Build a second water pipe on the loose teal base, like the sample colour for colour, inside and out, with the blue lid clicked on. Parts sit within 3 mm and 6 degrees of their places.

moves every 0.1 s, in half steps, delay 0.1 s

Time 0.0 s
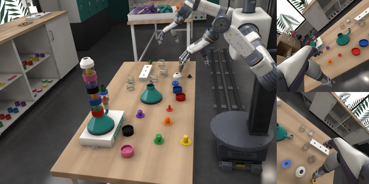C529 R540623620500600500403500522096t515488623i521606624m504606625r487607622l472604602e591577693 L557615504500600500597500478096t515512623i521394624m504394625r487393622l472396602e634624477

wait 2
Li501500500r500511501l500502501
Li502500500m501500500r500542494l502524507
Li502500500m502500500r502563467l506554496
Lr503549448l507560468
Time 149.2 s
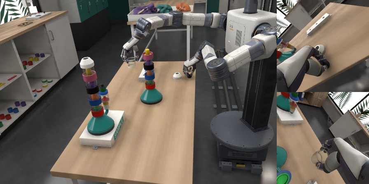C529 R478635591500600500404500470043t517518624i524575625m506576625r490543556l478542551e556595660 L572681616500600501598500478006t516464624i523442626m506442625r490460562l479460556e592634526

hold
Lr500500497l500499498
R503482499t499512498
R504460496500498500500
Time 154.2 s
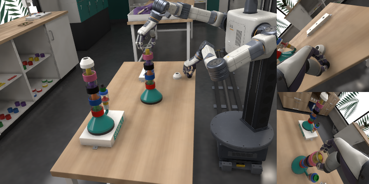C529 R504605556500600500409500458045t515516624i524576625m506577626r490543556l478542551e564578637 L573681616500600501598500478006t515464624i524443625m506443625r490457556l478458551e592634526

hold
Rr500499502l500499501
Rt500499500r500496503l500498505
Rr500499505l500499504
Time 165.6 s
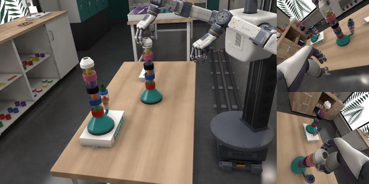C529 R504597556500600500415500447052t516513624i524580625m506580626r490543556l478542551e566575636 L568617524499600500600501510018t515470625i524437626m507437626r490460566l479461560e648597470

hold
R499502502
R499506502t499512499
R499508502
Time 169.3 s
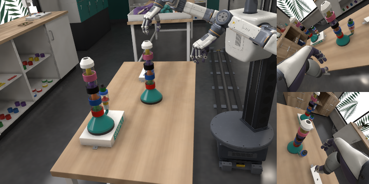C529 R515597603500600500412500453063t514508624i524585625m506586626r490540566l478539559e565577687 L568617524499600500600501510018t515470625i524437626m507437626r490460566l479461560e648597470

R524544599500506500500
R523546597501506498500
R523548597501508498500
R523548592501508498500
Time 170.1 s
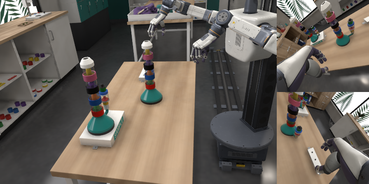C529 R524615638500600500408500461063t514508624i524585625m506586626r490540566l478539559e581591720 L568617524499600500600501510018t515470625i524437626m507437626r490460566l479461560e648597470

R506520523
hold
hold
hold
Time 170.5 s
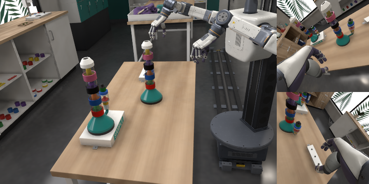C529 R525618641500600500408500461063t514508624i524585625m506586626r490540566l478539559e583593722 L568617524499600500600501510018t515470625i524437626m507437626r490460566l479461560e648597470

hold
hold
hold
hold
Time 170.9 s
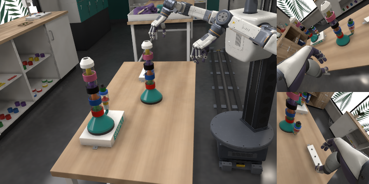C529 R525618641500600500408500461063t514508624i524585625m506586626r490540566l478539559e583593722 L568617524499600500600501510018t515470625i524437626m507437626r490460566l479461560e648597470

hold
hold
hold
hold
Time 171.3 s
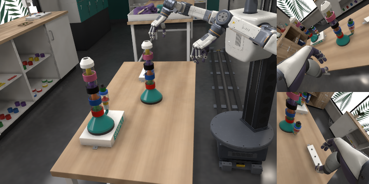C529 R525618641500600500408500461063t514508624i524585625m506586626r490540566l478539559e583593722 L568617524499600500600501510018t515470625i524437626m507437626r490460566l479461560e648597470

done
